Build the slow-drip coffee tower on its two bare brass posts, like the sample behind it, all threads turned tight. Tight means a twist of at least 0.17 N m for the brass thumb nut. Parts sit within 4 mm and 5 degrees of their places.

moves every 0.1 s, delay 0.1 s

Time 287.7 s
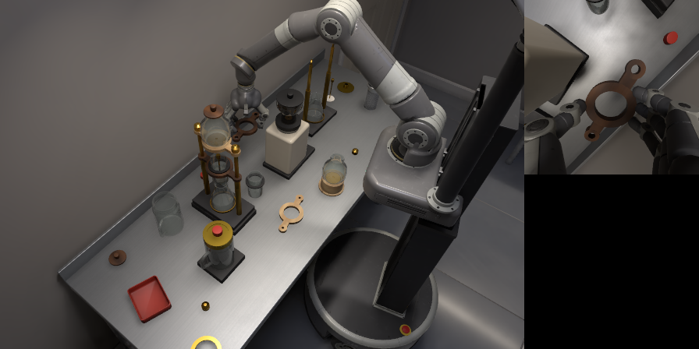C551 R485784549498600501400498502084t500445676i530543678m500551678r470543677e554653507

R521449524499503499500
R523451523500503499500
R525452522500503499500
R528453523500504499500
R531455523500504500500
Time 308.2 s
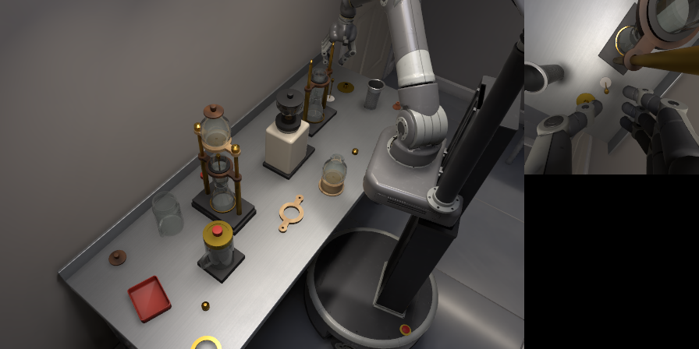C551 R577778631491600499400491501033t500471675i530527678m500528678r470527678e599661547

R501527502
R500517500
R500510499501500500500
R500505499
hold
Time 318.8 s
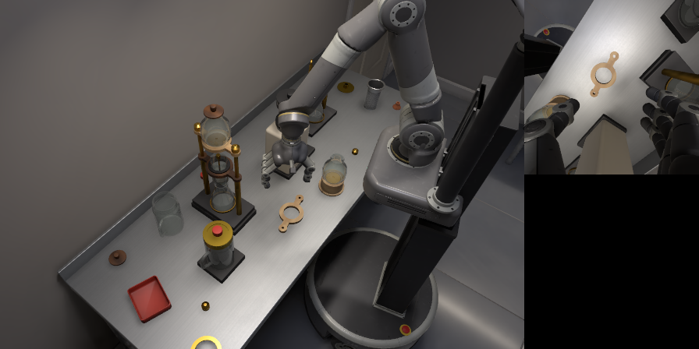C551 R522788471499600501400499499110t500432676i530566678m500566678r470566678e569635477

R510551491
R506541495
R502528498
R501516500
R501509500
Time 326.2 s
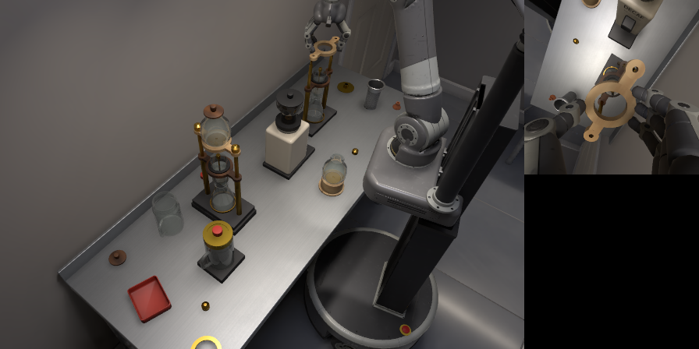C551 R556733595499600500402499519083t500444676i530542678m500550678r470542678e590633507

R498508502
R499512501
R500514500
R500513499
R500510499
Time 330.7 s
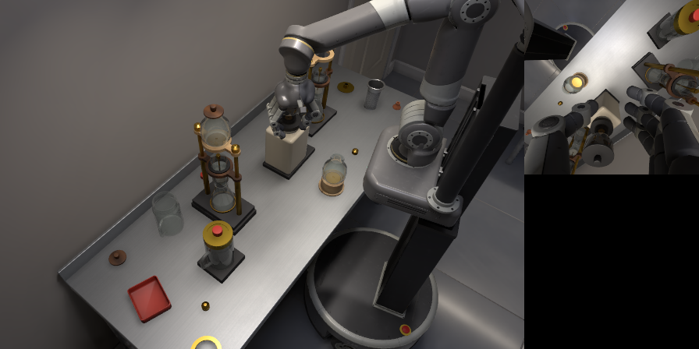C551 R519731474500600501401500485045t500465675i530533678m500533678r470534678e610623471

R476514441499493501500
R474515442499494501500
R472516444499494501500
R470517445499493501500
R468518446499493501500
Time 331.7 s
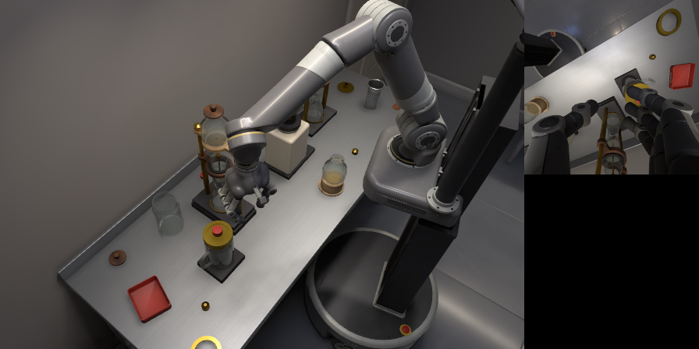C551 R486751413500600500408501460045t500465675i530533678m500533678r470534678e561640461

R463529455499494501500
R463533457500494502500
R465537460500494502500
R467542462499495501500
R468546466499496501500
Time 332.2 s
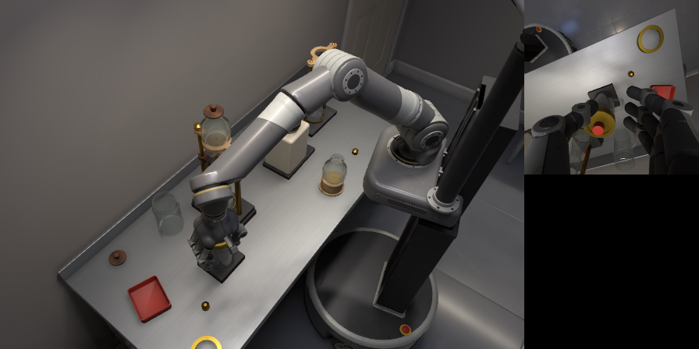C551 R468770388501600500413501450045t500465675i530533678m500533678r470534678e540665445

R471552472499496502500
R476556477499497502500
R481557483
R486556489
R491547496
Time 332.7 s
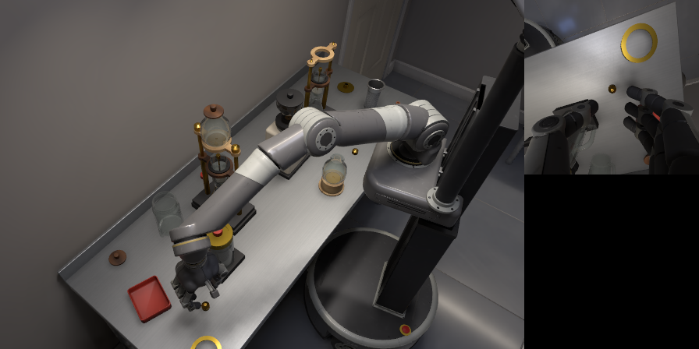C551 R457799376501600500415501447045t500465675i530534678m500533678r470534678e530695432

R495534500
R496521502500500501500
R498512502
R499506501
hold
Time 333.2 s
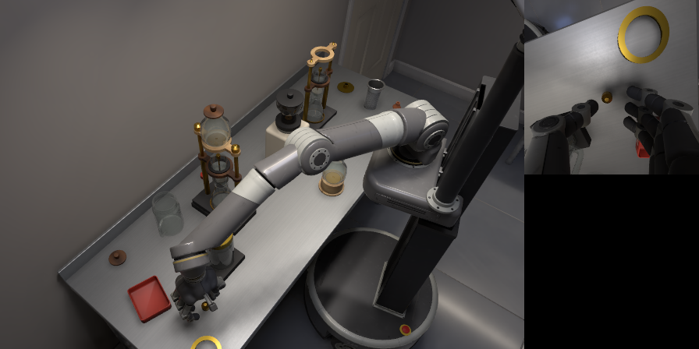C551 R455811375500600500415500447045t500465675i530534678m500533678r470534678e529704430

hold
hold
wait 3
R502508505t500507500i500492500m500492500r500492500
R503517509500499500500t500511500i500489500m500489500r500489500
R502524508t500511500i500489500m500488500r500489500
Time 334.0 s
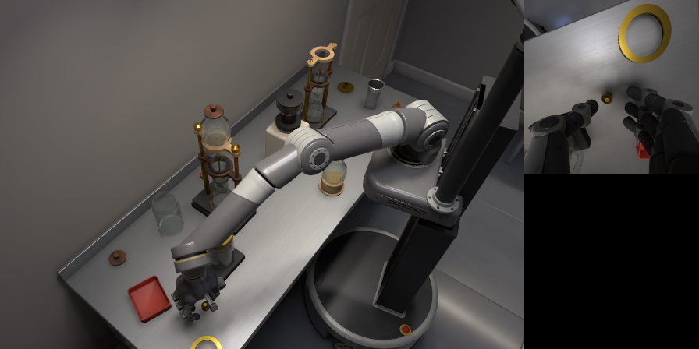C551 R456813377500600500415500447039t500468675i530530678m500530678r470530678e528704431

R501525505t500501500i500501500m500500501r500500501
R501520502t500503500i500498500m500498500r500498500
R501512500t500502500i500497500m500497500r500497500
R500505500t500504501m500494500r500494500
R500502500t500504500i500496500r500495500
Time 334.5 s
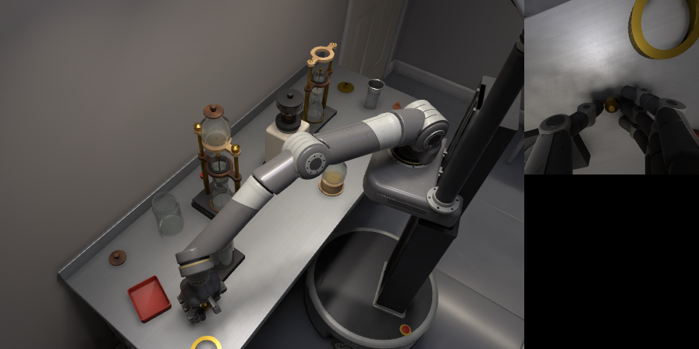C551 R456824378500600500416500446024t500475675i530523678m500522678r470523678e527710431

Rt500502500i500499500m500499500r500499500
Rt500506497i500498499m500497498r500498498
Rt500511495i500496498m500494497r500496498
Rt500512495m500493497
Ri500496499m500491498r500496499
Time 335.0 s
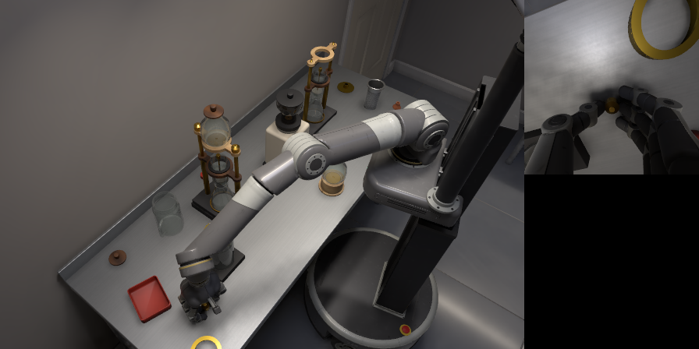C551 R456824378500600500416500446020t500479675i530518677m500522678r470518677e527710431

hold
R500499500
R500491500t500509497i500499500m500489497
R500480501i500499500r500499500
R502462502
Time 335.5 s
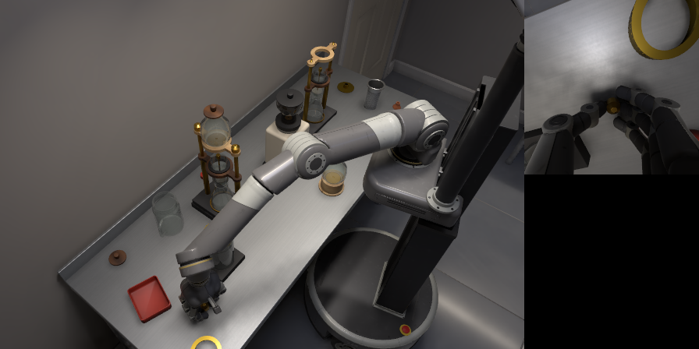C551 R456821378500600500416500446020t500481674i530515676m500523679r470515676e527706431

R504447505t500508498i500499500m500486496r500499500
R507439509e507451516
R510436514500499499500
R513437521500498499500
R517439525500498499500t500507498
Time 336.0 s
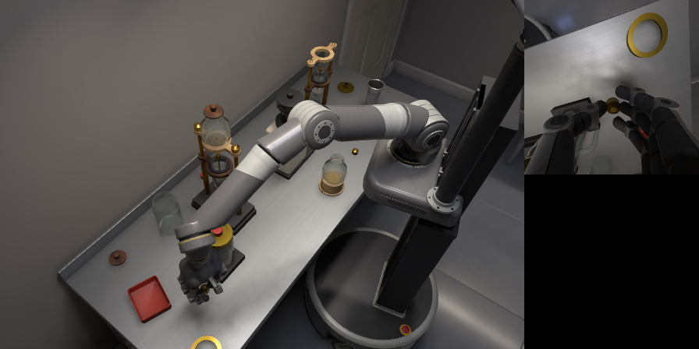C551 R460791383499600500416499445020t500481675i530514676m500523679r470514676e533678441

R520442530501497499500t500506498m500488496
R522446534501497499500t500505498
R525450538500497499500t500505499i500501501r500501501
R527453541500496499500
R529456544501496499500t500504499
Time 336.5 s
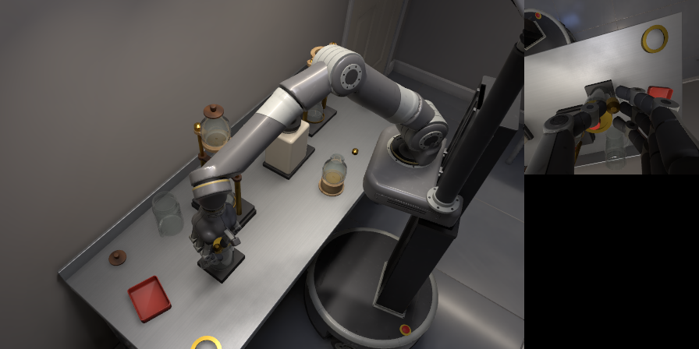C551 R472761402499600499420499440020t500480675i530515676m500523679r470514676e549650457

R530459546501496499500m500490497
R530463548501496499500i500501500m500491497r500501500
R531466550501496499500t500504499m500491498
R532469552500496498500t500503499
R532471553500496498500
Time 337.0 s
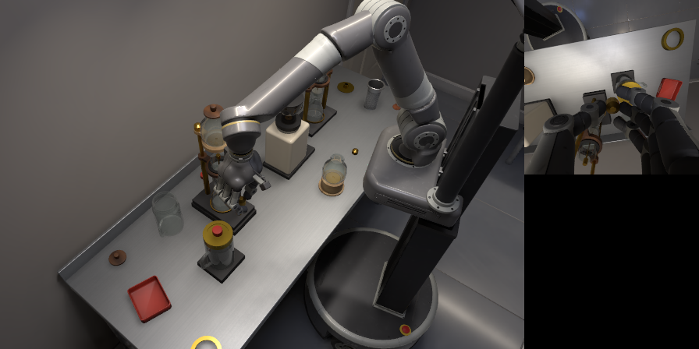C551 R489740428498600500425498434020t500479676i530516677m500523679r470515677e574632470

R531474555501496499500t500503499m500492497
R531476556501496499500i500501500r500501500
R530480557501496499500m500492497
R529483559501496499500
R528486560500496499500t500505498m500491497
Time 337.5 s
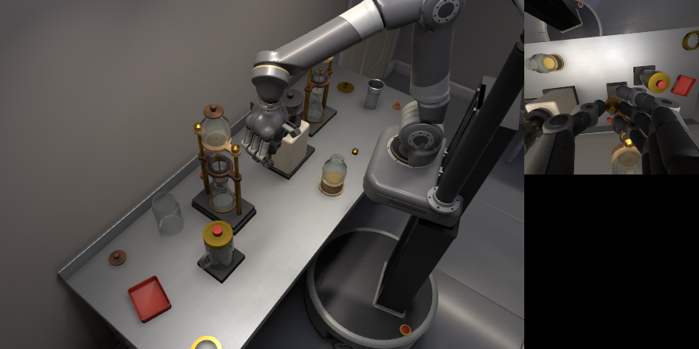C551 R506727459498600500430499428021t500478676i530517677m500522679r470516677e601624472

R527488561500496499500i500499500r500499500
R525491562501496499500t500506498
R523493564501496499500m500490497
R522495565501496499500
R521496565501497499500
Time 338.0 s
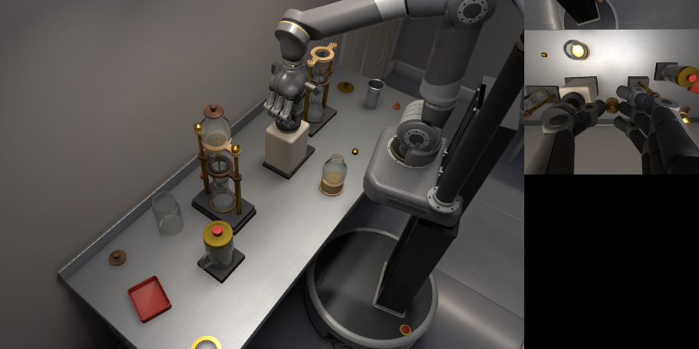C551 R520722493498600499436498423020t500478676i530516677m500522679r470516677e613623470

R520496565501497499500
R519497566501496499500
R518498566501497499500m500491497
R517498566501498500500
R517498566501498500500t500505498
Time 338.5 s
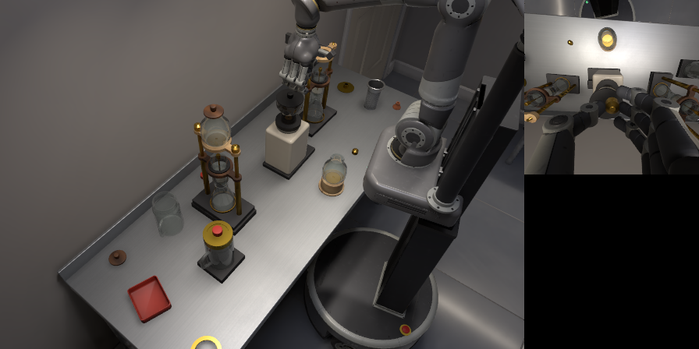C551 R531720529499600499441499419020t500478676i530516677m500522679r470515677e609623476

R517498565t500505499
R516500565
R515501565
R514503560
R512505553t500504498i500501500m500492497
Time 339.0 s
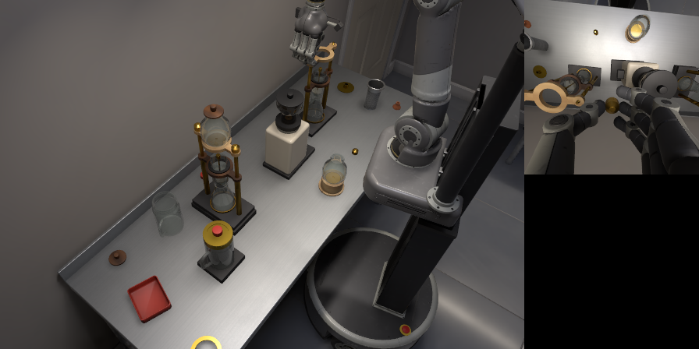C551 R540720565499600499442499418020t500478676i530516677m500522679r470515677e598626491

R509506539501500500500t500504499m500492498r500501501
R505507525m500493498
R502506512m500492497r500501500
R501505504
hold
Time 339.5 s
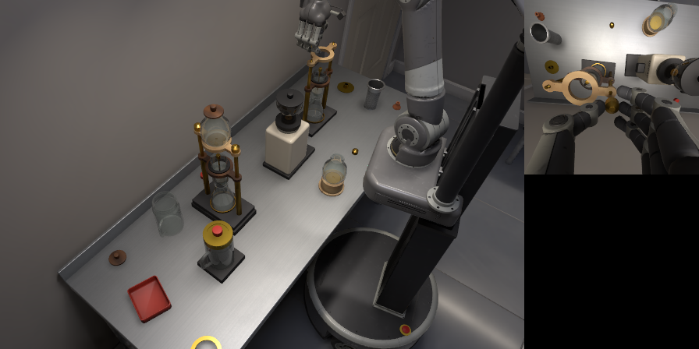C551 R544723581499600500442499418021t500478676i530517677m500521679r470516677e593629499

R500501500m500493498
hold
Rt500505498
hold
hold
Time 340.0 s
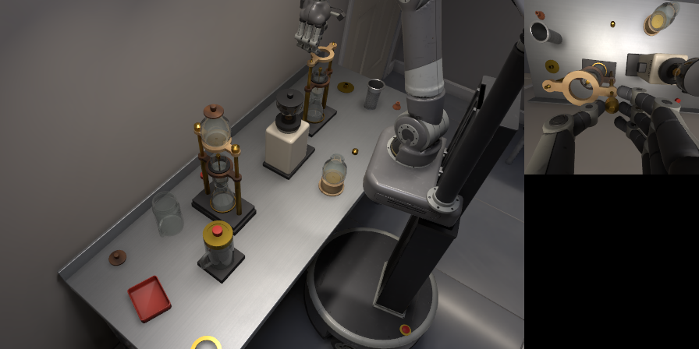C551 R544724581499600500442500418021t500478676i530517677m500521679r470516677e593629499

hold
R501501499m500492497r500499500
R501504499t500505498
R501508500500500499500i500499500
R500511500t500506498
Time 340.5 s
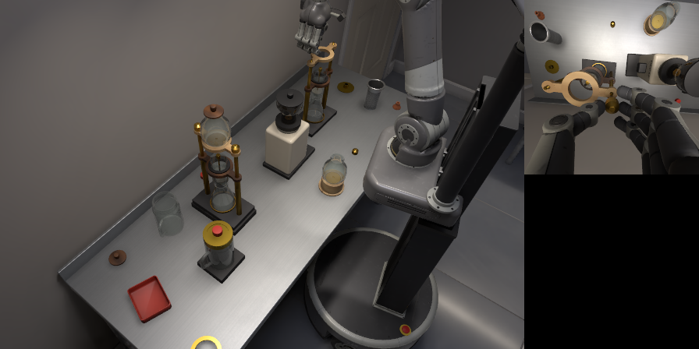C551 R544725581500600500442500418020t500478676i530517677m500521678r470516677e593629500

R499515500m500491498
R500518500
R501516499
R500512500
R500508500
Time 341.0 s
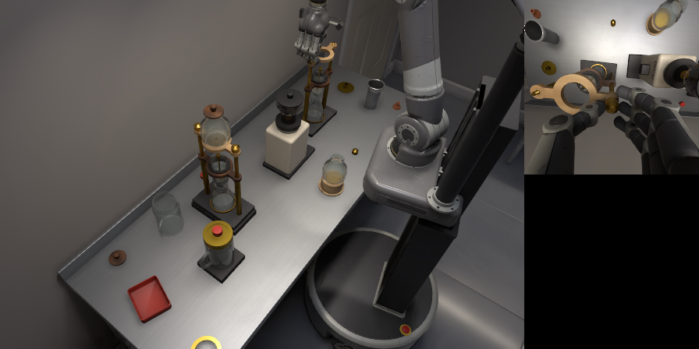C551 R544734581500600500442500418020t500478676i530516677m500521679r470516677e591631502

R500505500t500505498i500501500m500492497
R500502500
Rr500501500
hold
Rt500507498i500499500r500499500
R500500500500503500500t500509497m500491497
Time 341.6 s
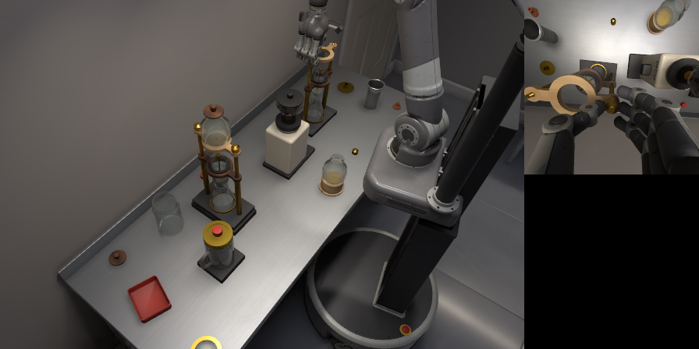C551 R544736581500600500442500418020t500477676i530517677m500521679r470516677e591631502

R500500499500521500500t500511496i500497499m500490496r500497499
R500500499500540500500t500510497m500490497
R500500499500547500500
R500500499500549500500t500509497
R500500498500549500500t500508497
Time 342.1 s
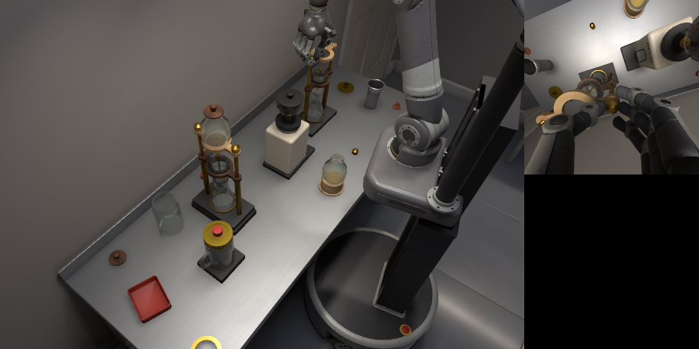C551 R544736581500600500406500465020t500478676i530514676m500521679r470514676e589631501

R500500498500549500500i500501501r500501501
R499500498500549500500t500507498m500490497
R499500498500549500500
R499500499500549500500t500506498m500491497
R499500499500549500500m500492497
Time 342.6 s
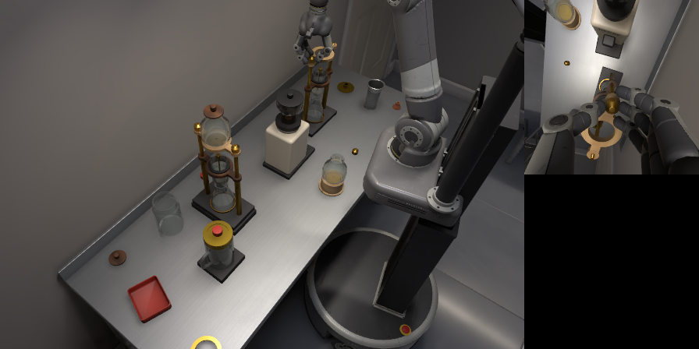C551 R545736581500600500418500557020t500478676i530515677m500521679r470515677e586631499

R499500498500548500500t500505498i500501500r500501500
R498500499500548500500
R498500499500549500500m500491497
R498500499500550500500t500506498m500490497
R498500499500551500500t500507498i500499500r500499500
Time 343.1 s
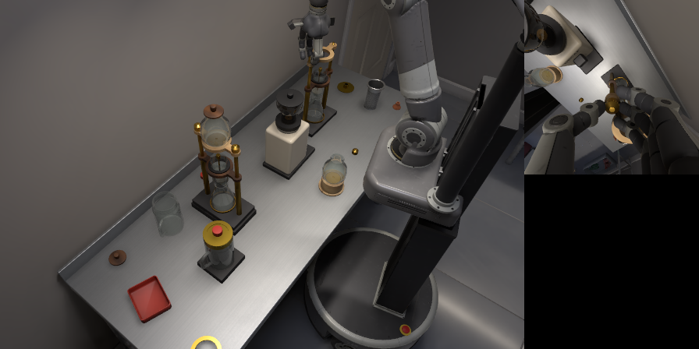C551 R544736581500600500498500600020t500478676i530516677m500522678r470515677e583632497

R498500500500551500500
R498500500500551500500
R499500500500551500500
R499500500500551500500t500506498m500491497
R499500500500552500500t500505499i500501500r500501500
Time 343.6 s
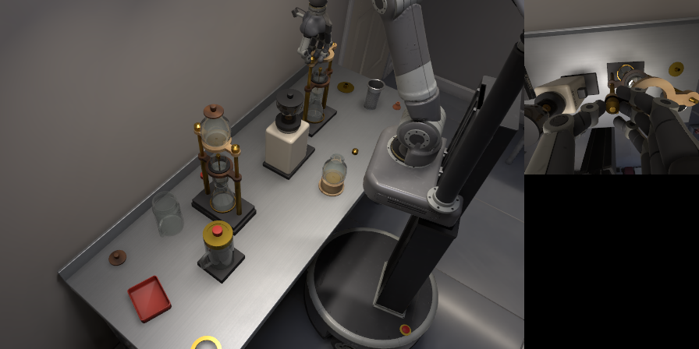C551 R544736581500600500583500556020t500479676i530515677m500522679r470515677e577633494

R499500500500553500500t500504499m500491498
R499500500500553500500
R499500500500553500500
R500501500500554500500t500503499m500491497
R500501500500554500500r500501500
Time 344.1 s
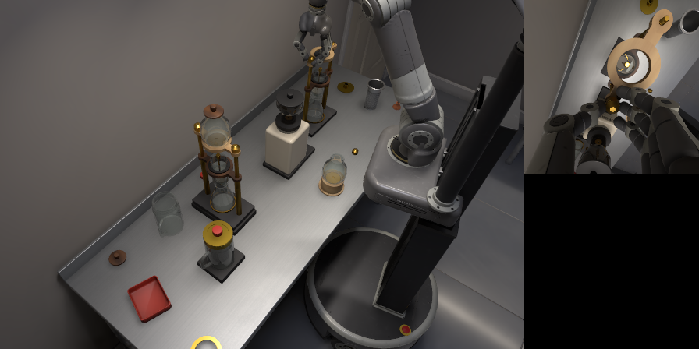C551 R544736581500600500591500458020t500479676i530516677m500522679r470515677e569636490

R500500500500553500500i500501500
R500501500500553500500
R500501500500554499500t500505498m500491497
R500500500500554499500t500506498i500499500r500499500
R500500500500541500500t500507498
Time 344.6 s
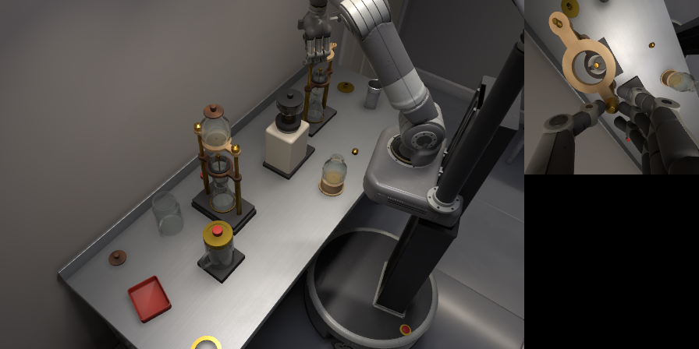C551 R544736581500600500509500400020t500478676i530517677m500521678r470516677e555644485

R500500500500518500500t500508497m500490497r500498499
R500500500500504500500m500491497
Rt500507498
hold
Rt500503499m500495499
Rt500501500m500500501
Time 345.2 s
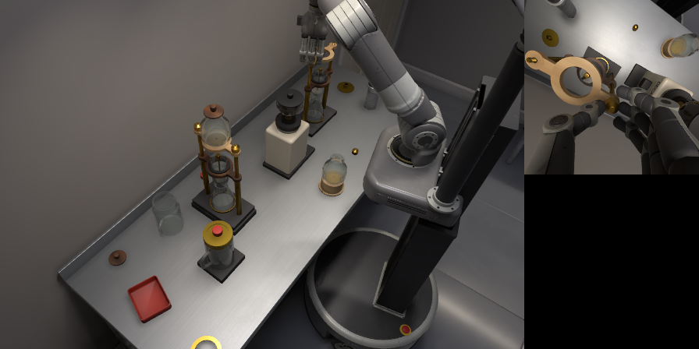C551 R544736581500600500482500402020t500478676i530516677m500521678r470514676e553646485

Rt500499500i500502500m500502500r500502500e495504499
R500498498t500497499i500503500m500503499r500504500e492506497
R499498498500488500500t500496499i500505500m500504499r500505500e502499499
R500498499500466500500t500494500i500508501m500506500r500509501
R502499500500451500500t500494500i500508501m500504500r500509501
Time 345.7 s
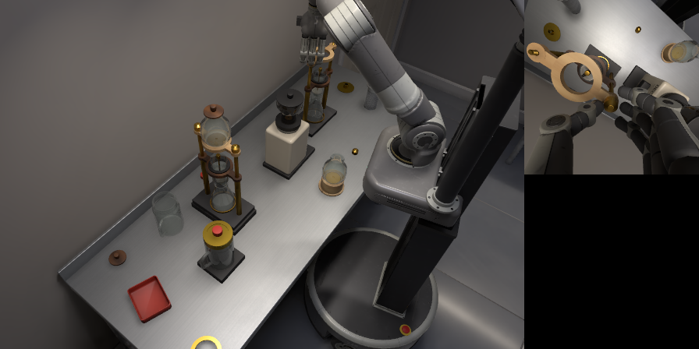C551 R544736580500600500507500400030t500473676i530521677m500526678r470520677e554645484

R502499501500446500500t500496500m500502500r500507501
R500500500500446500500t500499500i500504500r500504501
R500500500500446500500i500502500r500502501
R500500500500446500500
R500499501500447500500r500501500
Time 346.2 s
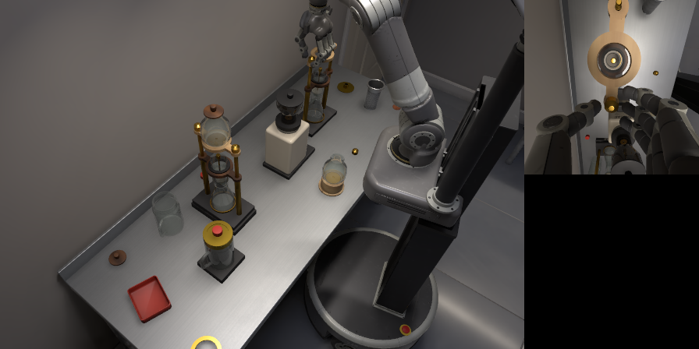C551 R544736581500600500590500456035t500470676i530527678m500528678r470527678e569637490

R500499501500447500500
R500500500500447500500
R500500500500447500500
R500500500500448500500
R500500500500449501500
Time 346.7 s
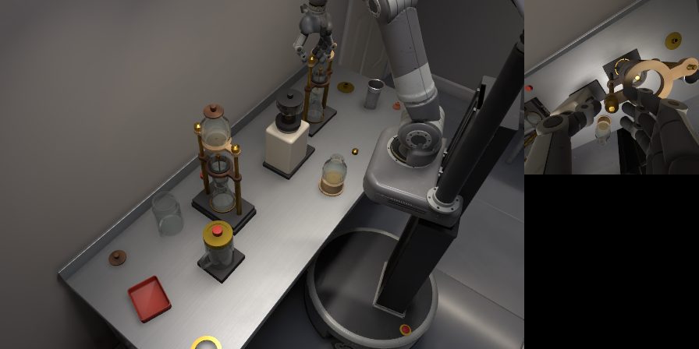C551 R544735581500600500584500555034t500470676i530527678m500528678r470527678e577633494

R500500500499449500500
R500500500500449500500
R500500500500449500500
R500500500500449500500
R499499500500449501500
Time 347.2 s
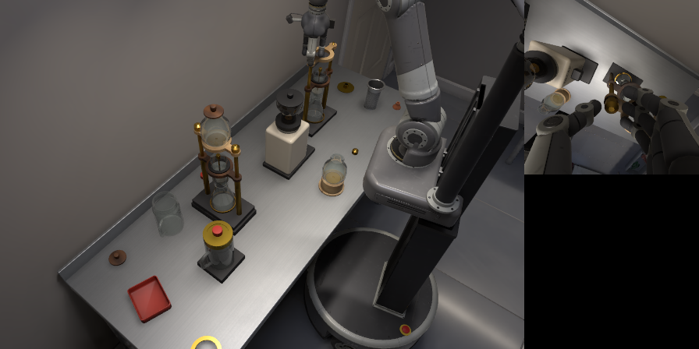C551 R544735581500600500500500600034t500470676i530527678m500528678r470527678e583632497

R500500500500449500500
R500500500500449500500
R500500500500449500500
R500500500500450500500
R500500499500451500500
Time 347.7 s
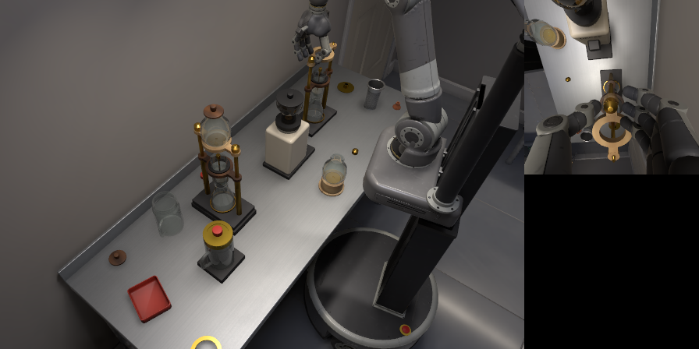C551 R544736581500600500416500555034t500470676i530527678m500528678r470527678e587631499

R500500499500451500500
R500500500500451500500
R500500500500451500500
R500500500500452500500
R500500500500453500500
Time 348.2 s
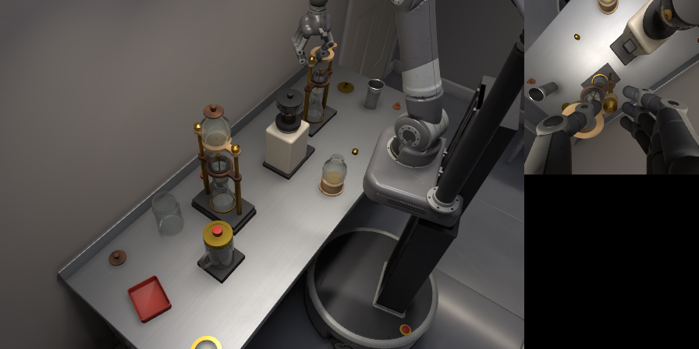C551 R544736581500600500407500464034t500470676i530527678m500528678r470527678e590631501

R500500500500455500500
R501500500500456500500
R501500500500454500500
R500500499500454500500
R500500500500467500500
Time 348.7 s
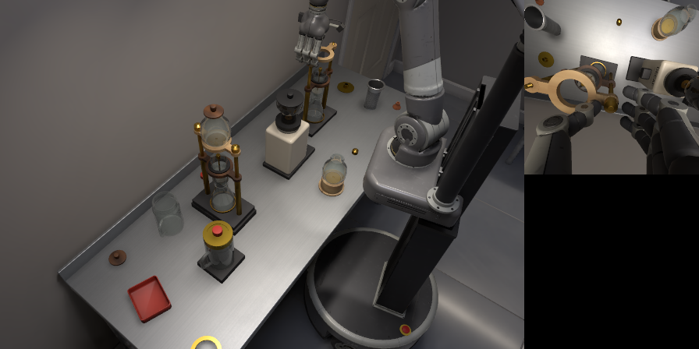C551 R544736581500600500469500405034t500470676i530527678m500528678r470527678e593631503

R500500500500486500500
hold
hold
hold
Rt500505500i500496500m500494500r500495500
hold
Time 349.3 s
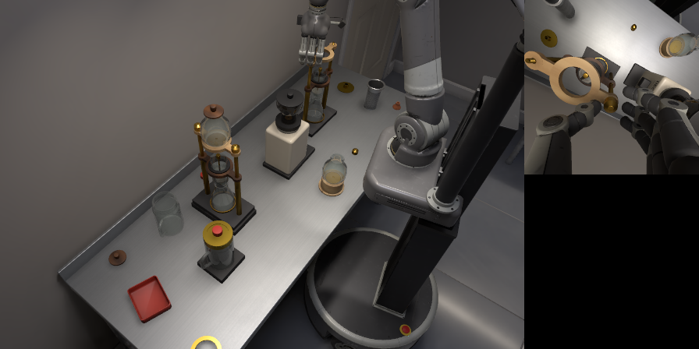C551 R544736581500600500481500402033t500471676i530527678m500527678r470527678e593631503

R501500500t500505500i500496500
R501500501t500505500i500496500m500494500r500495500
Rt500501500i500496500r500495500
R500500501t500499500i500496500
Rt500504499i500499500m500498499r500500499
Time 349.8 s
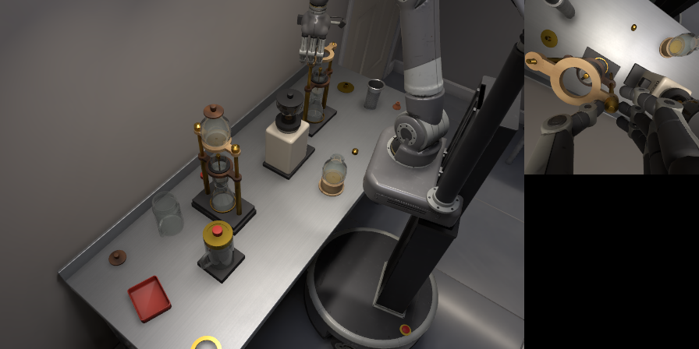C551 R544735581500600500481500402023t500475676i530520678m500521679r470519678e593631503

R500500501500504500500t500510497i500498499m500495498r500498499
R501500501500521500500t500515495i500496498m500492497r500496498
R501500500500540500500t500514494i500495498m500490496r500495498
R500500499500548500500t500513495i500495499m500488496r500495499
R500500499500549499500m500487496
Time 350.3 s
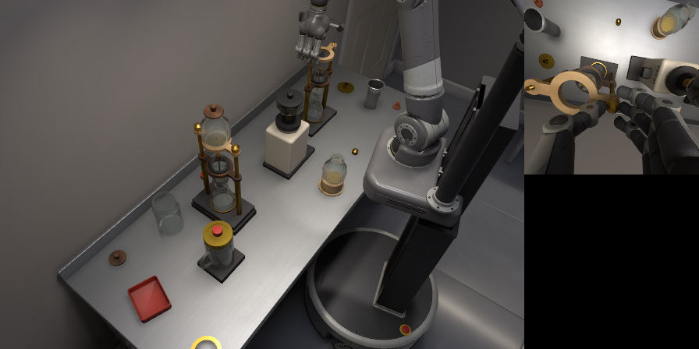C551 R545736581500600500435500424019t500480675i530515676m500522679r470515676e592631502

R500500498500549499500
R500500498500548500500t500512496
R500499498500548500500t500511496
R499500499500549500500t500510497i500501500
R499500499500549500500t500508497m500490497r500501500
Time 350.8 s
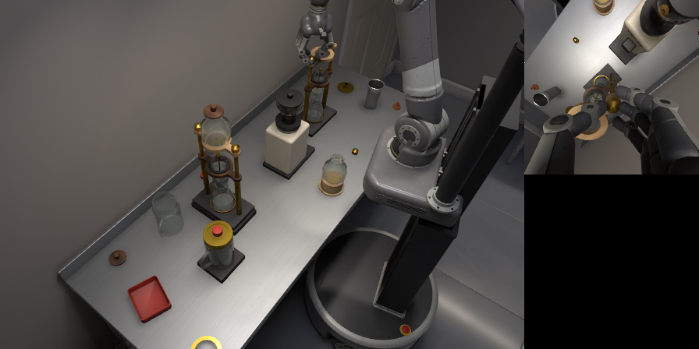C551 R545736581500600500400500508019t500480675i530514676m500522679r470513676e589631500

R499500498500549500500m500489497
R499500499500549500500t500507498i500502501r500502501
R499500499500549500500
R499500499500549500500
R499500499500549500500t500507498
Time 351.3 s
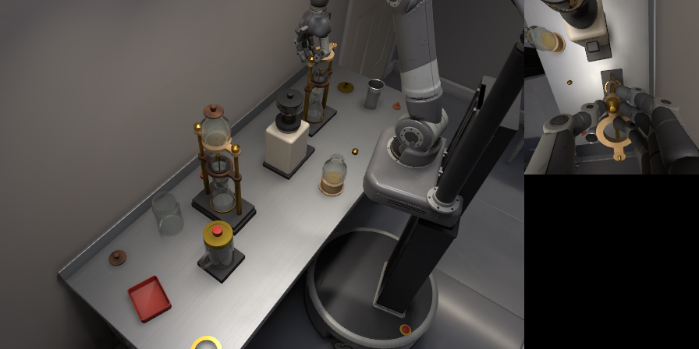C551 R544736580500600500449500586020t500479676i530516677m500522679r470515677e587631498

R499500499500548500500t500506498m500491497r500501500
R498500500500549500500t500505498i500501500m500491498
R498500500500551500500m500492498
R499500500500551500500t500504498m500490497r500501500
R499501500500551500500t500505498
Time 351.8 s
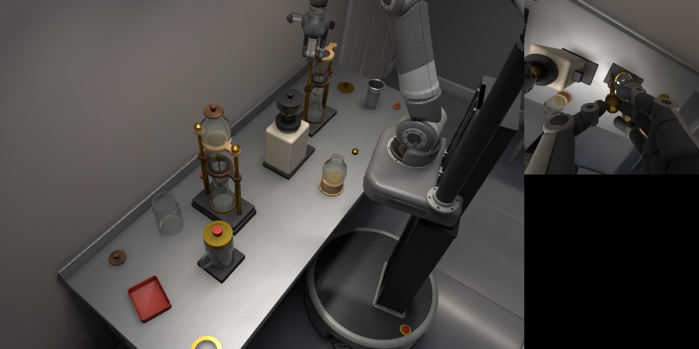C551 R544736580500600500542500591020t500479676i530517677m500523679r470516677e583632496

R499500501500551500500t500506498m500489497
R499500501500551500500t500507498i500499500m500488497r500499500
R499500501500552500500t500508498r500498500
R499500501500553500500e484504494
R500501501500554500500t500507498m500490497r500499500
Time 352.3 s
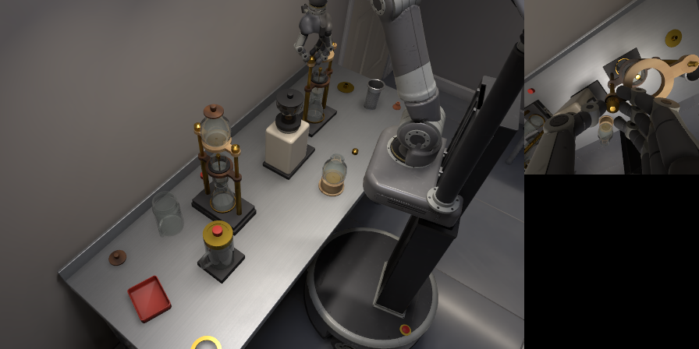C551 R544736581500600500599500513020t500479676i530516677m500522679r470515677e576634494

R500501501500554500500t500506498m500491497r500501500
R500500501500553500500t500504498i500501500
R500501500500553500500t500503499m500492498r500502501
R501501500500554500500i500502501
R501500500500554500500m500491497
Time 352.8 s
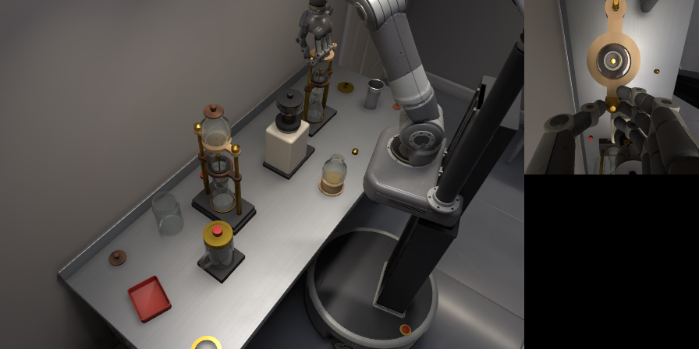C551 R544736581500600500561500421020t500479676i530517677m500522679r470516677e567637489

R500501500500554500500i500501500m500491497
R501501500500554500500m500492498
R501500500500544500500
R500500500500523500500
R500501500499506500500m500491497
